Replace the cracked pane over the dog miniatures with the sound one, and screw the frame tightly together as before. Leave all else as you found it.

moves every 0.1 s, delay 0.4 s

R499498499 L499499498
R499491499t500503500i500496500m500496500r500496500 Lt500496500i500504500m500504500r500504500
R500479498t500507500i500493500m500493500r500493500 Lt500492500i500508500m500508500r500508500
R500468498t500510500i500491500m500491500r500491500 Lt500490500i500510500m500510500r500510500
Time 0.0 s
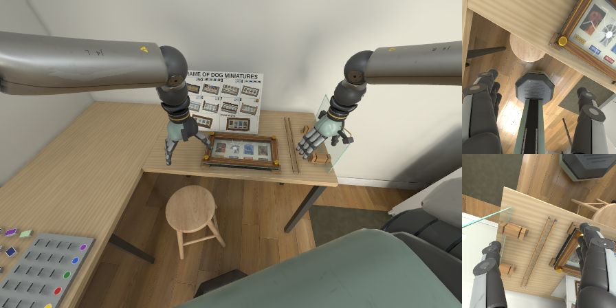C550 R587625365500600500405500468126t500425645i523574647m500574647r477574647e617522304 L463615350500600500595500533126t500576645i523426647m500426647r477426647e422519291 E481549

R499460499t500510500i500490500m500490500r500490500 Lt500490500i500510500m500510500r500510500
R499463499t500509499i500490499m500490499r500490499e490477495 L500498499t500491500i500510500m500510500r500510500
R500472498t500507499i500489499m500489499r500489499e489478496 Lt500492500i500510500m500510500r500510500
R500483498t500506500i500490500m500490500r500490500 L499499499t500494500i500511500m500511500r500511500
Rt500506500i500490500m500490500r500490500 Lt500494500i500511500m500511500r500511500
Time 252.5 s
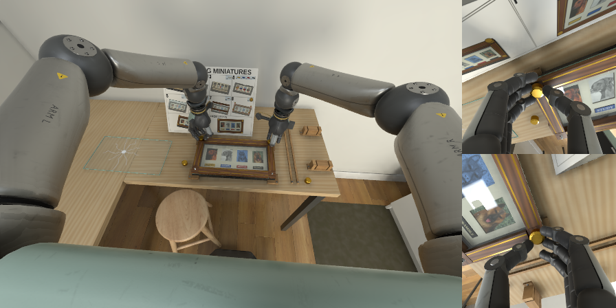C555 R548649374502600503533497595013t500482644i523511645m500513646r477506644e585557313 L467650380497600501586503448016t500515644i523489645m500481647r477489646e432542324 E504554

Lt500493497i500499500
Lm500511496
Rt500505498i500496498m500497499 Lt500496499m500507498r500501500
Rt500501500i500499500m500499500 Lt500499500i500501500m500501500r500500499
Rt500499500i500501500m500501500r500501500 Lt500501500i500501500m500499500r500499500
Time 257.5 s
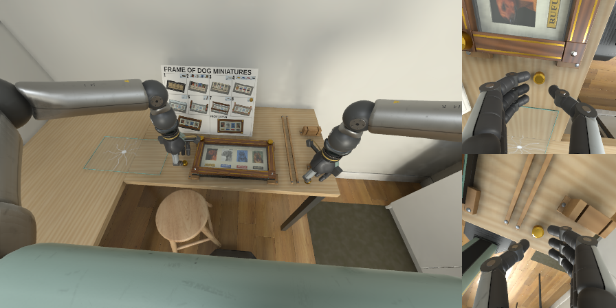C555 R581652330503600501587497549031t500475645i523523647m500524646r477523647e626542286 L447652351499600503496503400032t500525645i523477646m500476647r477476646e393551310 E504554

hold
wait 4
R500508499e499509501 L499508499
R500516499 L499517500500499499500
R500518499 L499519500
R500514500 L499515501
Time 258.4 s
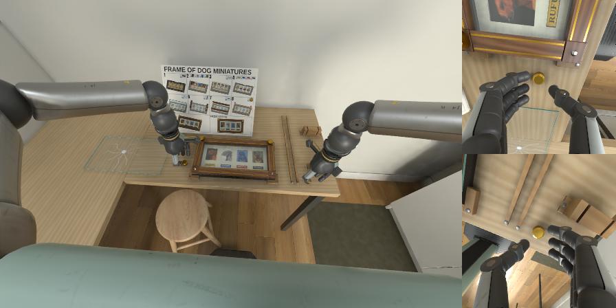C555 R581652330503600501587497549031t500475645i523523647m500524646r477523647e626543286 L447652351500600503496503400032t500525645i523477646m500476647r477476646e393552310 E504554

R500510498 L499510498
L500503498500500500500
L500502499
Rt500499501
Rt500500501i500498500m500499500r500498500 Lt500499500i500501500m500502500
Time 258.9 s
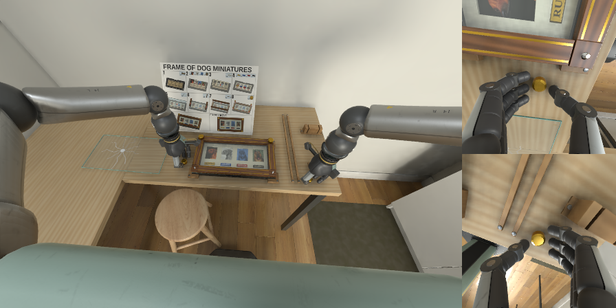C555 R581657330503600501587497549031t500475645i523523647m500524646r477523647e625545287 L447657351500600503497503400032t500525645i523477646m500476647r477476646e393554310 E504554

Rt500504501i500495500m500495500r500495500 Lt500496500i500504500m500505500r500504500
R501501499501500500500i500495500r500495500 L500501500
R501501499t500504500i500495500m500495500r500495500 Lt500496500i500504500m500505500r500504500
Rt500506500i500495500m500495500r500495500 Lt500496500i500504500m500505500r500504500
R501501500i500495500m500495500r500495500 Lt500496500i500504500m500505500r500504500
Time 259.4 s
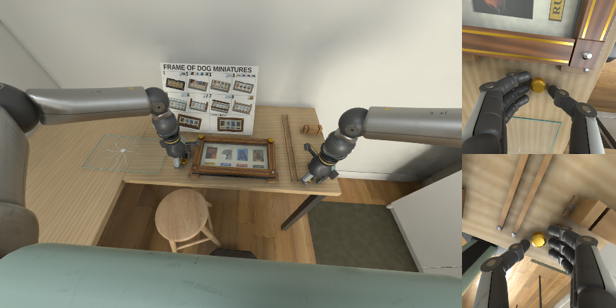C555 R581657330503600501587497549030t500476644i523523647m500524646r477523647e625545288 L447657351500600503497503400030t500524645i523477646m500476647r477476646e393555311 E504554

Rt500506500i500495500m500495500r500495500 L500500500t500495500i500504500m500505500r500504500
Rt500501500i500495500m500500499r500495500 Lt500500501i500504500m500500499r500504500
Rt500504498i500499499m500498499r500499499 Lt500501500i500504500m500500499r500504500
R501501499t500508497i500499499m500496499r500498499 Li500504500r500504500
Rt500512496i500497498m500493498r500497498 Li500504500r500504500
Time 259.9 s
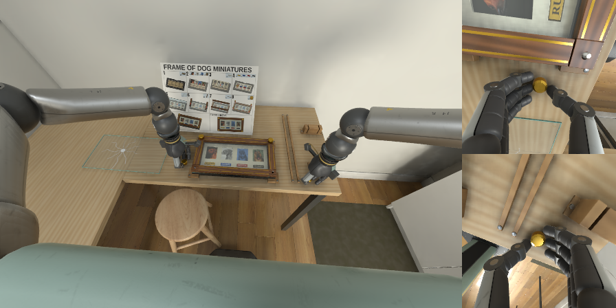C555 R581657330502600502587497549021t500479645i523515647m500517647r477515647e626545287 L447657352500600502497502400021t500522645i523483646m500483647r477482646e393555311 E504554

Rm500492498 Lt500499500i500501500r500501500
Rm500491497 Lt500495499m500502500
R500499499i500496499r500498500 Lt500491497i500502499m500504499r500502499
Rm500490497r500499500 Lt500488496i500504498m500506498r500503498
Rt500507498i500497499m500491497 Lt500490497
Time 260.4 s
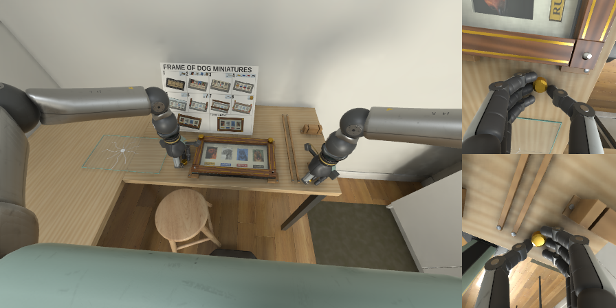C555 R581657330502600502587497549018t500482644i523511646m500518647r477511646e626545287 L447657351500600503497503400022t500522645i523488646m500482646r477488646e393555311 E504554

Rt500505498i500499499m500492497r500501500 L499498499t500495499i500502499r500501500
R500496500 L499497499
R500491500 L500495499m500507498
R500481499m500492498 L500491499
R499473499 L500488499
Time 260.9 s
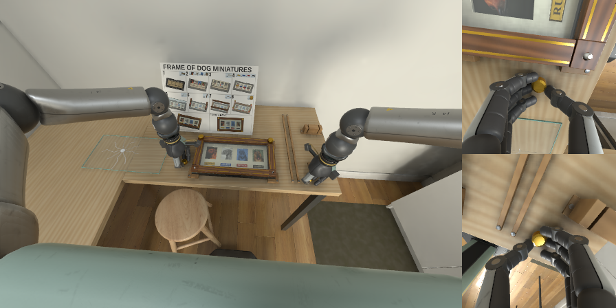C555 R581657330503600502587497549017t500482644i523511646m500518647r477508645e626545287 L447657351500600503497503400018t500518644i523490646m500482647r477491645e393555310 E504554

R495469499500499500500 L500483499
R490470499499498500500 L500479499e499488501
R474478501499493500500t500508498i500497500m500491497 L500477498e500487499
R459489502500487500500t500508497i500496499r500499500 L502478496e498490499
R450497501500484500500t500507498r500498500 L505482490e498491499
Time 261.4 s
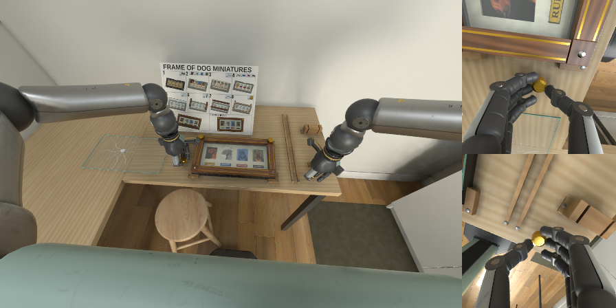C555 R581648330503600502587497549018t500482644i523511645m500518647r477509645e627542285 L447653351500600503497503400018t500518644i523490646m500483647r477490645e392553310 E504554

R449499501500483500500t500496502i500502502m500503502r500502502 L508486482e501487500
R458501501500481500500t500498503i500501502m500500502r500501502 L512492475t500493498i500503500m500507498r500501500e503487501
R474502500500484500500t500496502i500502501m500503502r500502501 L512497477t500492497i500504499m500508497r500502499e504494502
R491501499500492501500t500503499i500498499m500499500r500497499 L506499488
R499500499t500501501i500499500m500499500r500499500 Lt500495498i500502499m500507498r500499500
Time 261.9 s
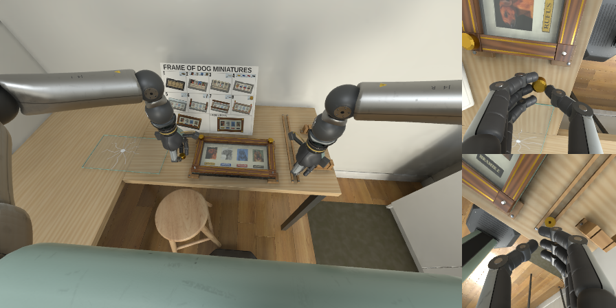C555 R559641331502600502573497568002t500490642i523509645m500510645r477509645e615537296 L449642347500600503497503400018t500518644i523490646m500483647r477490645e391546309 E504554

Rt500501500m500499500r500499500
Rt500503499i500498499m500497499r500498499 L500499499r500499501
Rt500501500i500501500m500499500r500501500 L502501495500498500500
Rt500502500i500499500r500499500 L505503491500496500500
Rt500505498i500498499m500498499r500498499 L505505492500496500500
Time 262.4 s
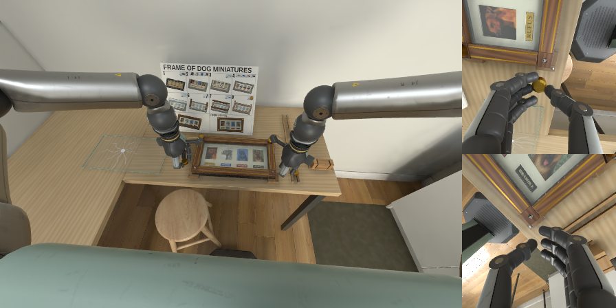C555 R552641332502600502562497578005t500488644i523509646m500510646r477509646e610536300 L452642341500600503497503400018t500518644i523490646m500483647r477491645e391544309 E504554

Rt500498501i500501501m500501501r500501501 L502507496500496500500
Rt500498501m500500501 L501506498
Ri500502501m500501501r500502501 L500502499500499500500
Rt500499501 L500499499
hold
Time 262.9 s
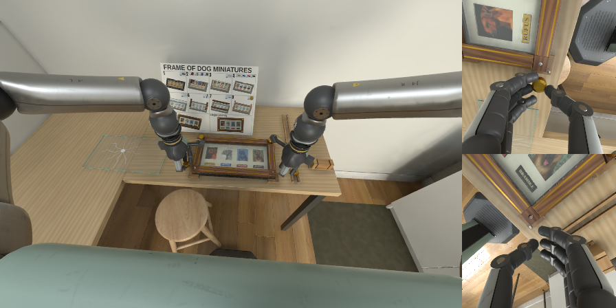C555 R553641332502600502562497578000t500491643i523508646m500509646r477507646e610536300 L454644339500600503502503400018t500518644i523490646m500483647r477491646e392545309 E504554

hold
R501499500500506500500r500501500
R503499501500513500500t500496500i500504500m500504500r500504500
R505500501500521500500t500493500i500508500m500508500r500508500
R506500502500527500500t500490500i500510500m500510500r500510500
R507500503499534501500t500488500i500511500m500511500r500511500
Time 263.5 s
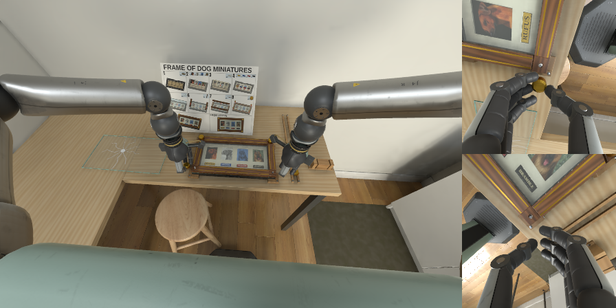C555 R553641332502600502563497577003t500488645i523510647m500510647r477510647e610536300 L454645339500600503504503400018t500518644i523490646m500483647r477491646e392546310 E504554

R508500503499539501500t500489500i500510500m500510500r500510500
R509500504499544501500
R510500504500546500500e505505497
R510501503499546500500
R509500504499546501500
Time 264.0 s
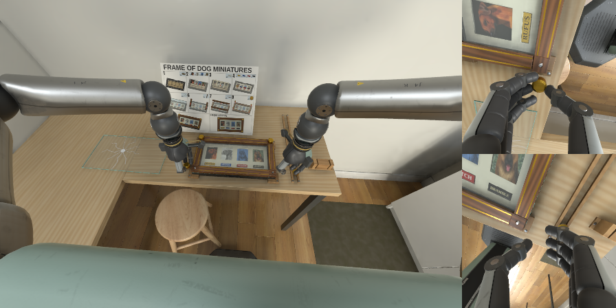C555 R556642333501600501593499537025t500478645i523521647m500521647r477521647e612539299 L454645339500600503504503400018t500518644i523490646m500483647r477491646e392546310 E504554

R510500504500546500500
R510500504500546499500e503503498
R509500504500547500500e500495499
R509500504500546500500e500497499
R509500503499542500500
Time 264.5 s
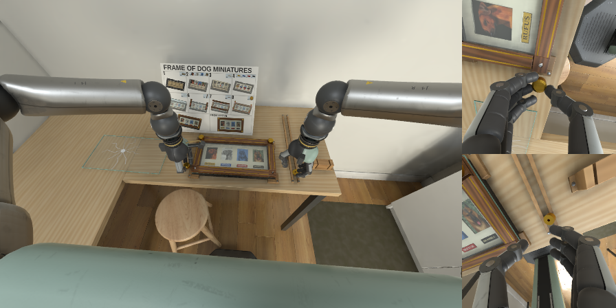C555 R561642336500600500588500453036t500472645i523526647m500526647r477526647e616543296 L454645339500600503504503400018t500518644i523490646m500483647r477491646e392546310 E504554

R508500503499537500500
R506500502500530500500
R503501501500523500500
R502505500500514499500
R501509500500506499500
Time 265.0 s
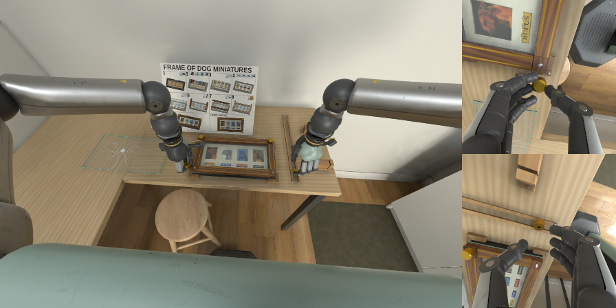C555 R566642338500600500523500403036t500472645i523526647m500526647r477526647e618543294 L454645339500600503504503400018t500518644i523490646m500483647r477491646e392546310 E504554

R501507499
hold
R500499499
hold
hold
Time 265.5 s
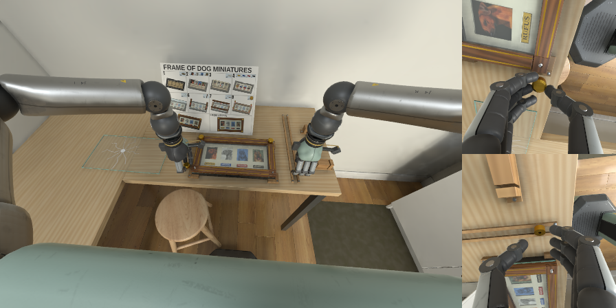C555 R568646339500600499493500400036t500472645i523526647m500526647r477526647e619547294 L454645339500600503504503400018t500518644i523490646m500483647r477491646e392546310 E504554

Rt500498501i500504501m500503501r500504501
Rt500486504i500517503m500514503r500517502
Rt500473504i500543501m500531503r500549498
Rt500462501i500564487m500540500r500563488
Rt500465497i500557480m500534496r500551484 Lt500496499m500508497
Rr500531483
Rt500486496i500515489
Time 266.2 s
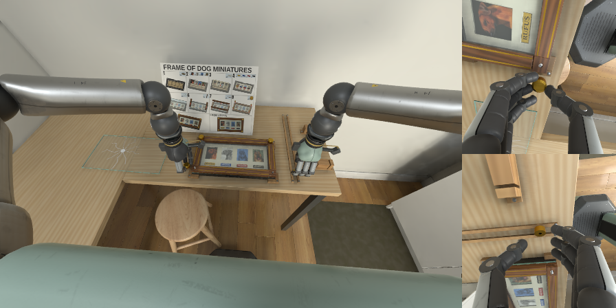C555 R568646339500600500493500400043t500469646i523531648m500530648r477531648e619547294 L454645339500600503504503400018t500518644i523490646m500483647r477491646e392546310 E504554

Rm500503499r500508493
hold
R500500499500500502500t500501499m500496500
R501501499501500505500t500506499m500492500
R503501499501500507500t500509500m500490500r500501500
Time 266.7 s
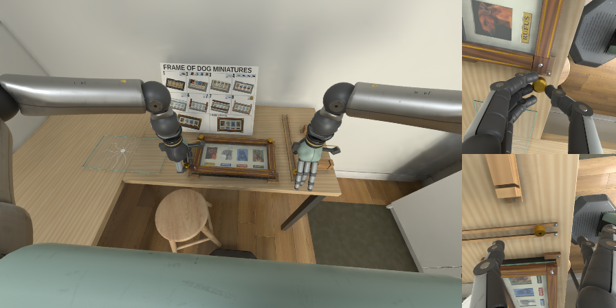C555 R568646339500600500493500400126t500429647i523600631m500573647r477598633e619547294 L454645339500600503504503400018t500519645i523490646m500483646r477491646e392546310 E504554

R503501498501500507500t500510500m500490500
R503501498500500507500t500509500m500490500
R502501499500500507500t500508500m500490500
R502501499501500507500t500507500m500489500
R502501499501500508500t500506500m500489500
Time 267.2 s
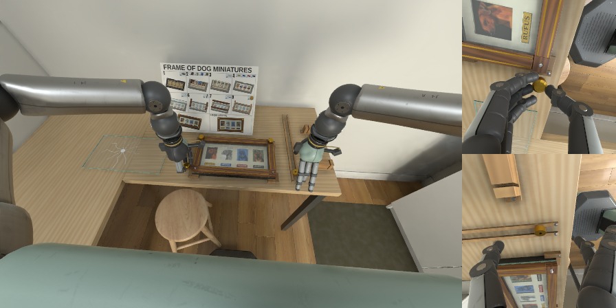C555 R568646339494600500493500400117t500431645i523602630m500566647r477603629e622548291 L454645339500600503504503400018t500519645i523490646m500483646r477491646e392546310 E504554

R503502498501500508500t500507499m500489500
R503502498501501508500t500507499m500489500
R503501499501501507500t500508499m500488500
R502501499501500507500t500508500m500488500
R502501499501500507500t500509500m500488500
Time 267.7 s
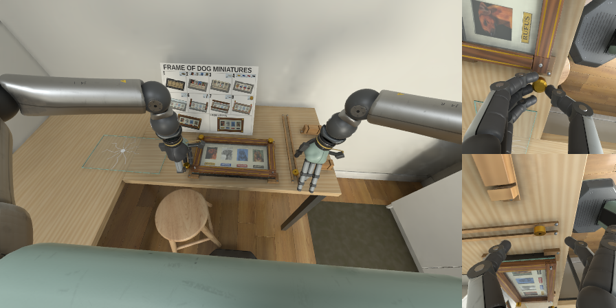C555 R569647339480598501493500400089t500443646i523602630m500550647r477603629e628550285 L454645339500600503504503400018t500519645i523490646m500483646r477491646e392546310 E504554

R502501499500500508500t500509500m500495500
R502502499500500508500t500509500m500495500
R503502498501500507500t500509500m500496500
R503501499501500507500t500510500
R502502498501500507500t500511500
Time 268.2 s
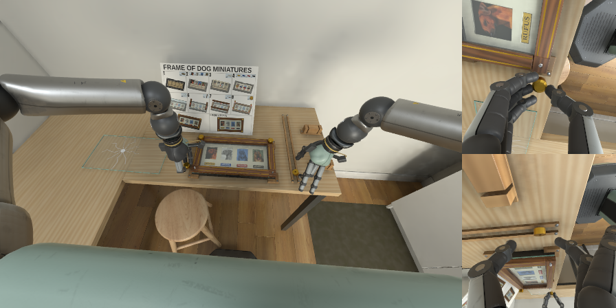C555 R570649339467594503493500400062t500453645i523602630m500533647r477603629e632553278 L454645339500600503504503400018t500519645i523490646m500483646r477491646e392546310 E504554

R502502498501500507500t500503499m500494498r500499501
R502501499501500508500t500501500m500499500r500499500
R502501499501500508500t500502500m500501500e502502495
R502502499501500507500t500502500m500499500
R502502499500500507500t500506499i500498501m500492498r500501499
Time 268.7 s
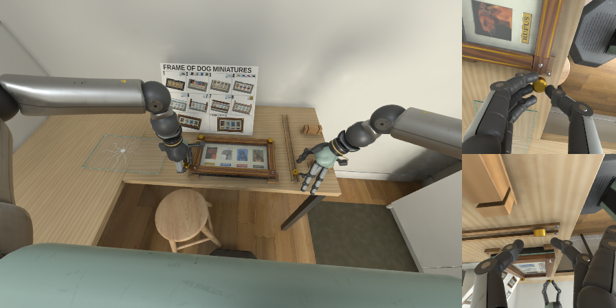C555 R571650338454589503493500400043t500466645i523602630m500527647r477603629e635556273 L454645339500600503504503400018t500519645i523490646m500483646r477491646e392546310 E504554

R502502499500500507500t500502500i500500499m500501500r500504496
R502501498501500508500t500502500i500501499r500502498
R502501498501500508500
R502502498501500506500
R501501499501500505500r500503498
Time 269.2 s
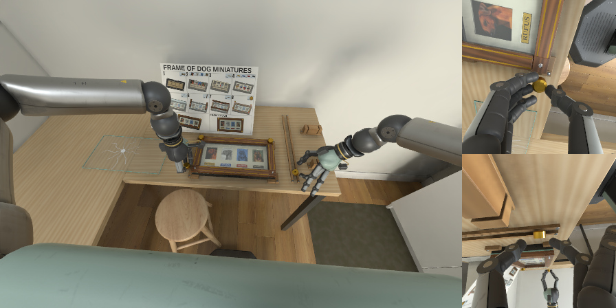C555 R572651338441581504493500400035t500470645i523602630m500523646r477598633e637558270 L454645339500600503504503400018t500519645i523490646m500483646r477491646e392546310 E504554

R500501499500500504500
R500500499r500504497
Rr500504496
hold
Rr500504497
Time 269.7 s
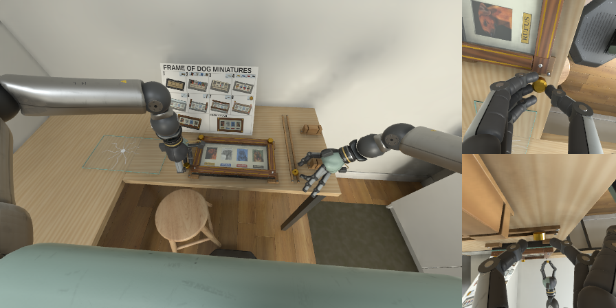C555 R573653338432573505493500400036t500472645i523603629m500526646r477597634e637561268 L454645339500600503504503400018t500519645i523490646m500483646r477491646e392546310 E504554

hold
hold
R494504499r500501499
R489510499500501499500
R489510499
R492507500
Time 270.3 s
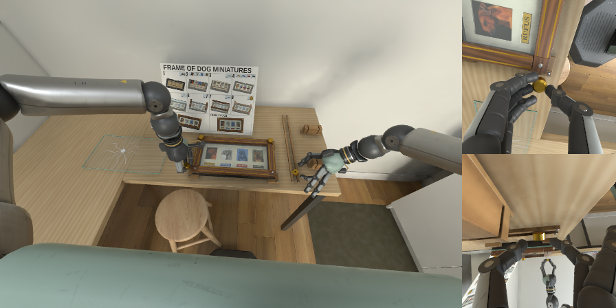C555 R573653338430572505493500400036t500472645i523603629m500526646r477601630e637561268 L454645339500600503504503400018t500519645i523490646m500483646r477491646e392546310 E504554

hold
hold
hold
Rt500501500m500499500
Rt500505500m500495500
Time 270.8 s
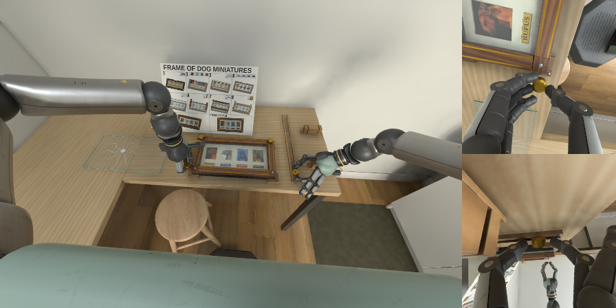C555 R569657338431572505493500400036t500472645i523603629m500526646r477603629e636563270 L454645339500600503504503400018t500519645i523490646m500483646r477491646e392546310 E504554

Rt500508500m500492500
Rt500511500m500490500
Rt500503499i500499501m500496499r500499501
Rt500505498i500496504m500491497r500495504
Rt500506498i500494505m500490496r500494505
Rt500503499i500494505m500495498r500494505
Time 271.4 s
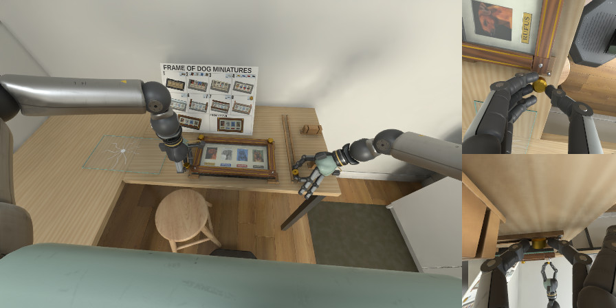C555 R569657338431572505492500400026t500476645i523603629m500521646r477603629e636563270 L454645339500600503504503400018t500519645i523490646m500483646r477491646e392546310 E504554

Rt500504499i500494505m500495499r500494505
Ri500494505r500494505
Rr500494504
R499499499i500498501m500494498r500497502
R499497499
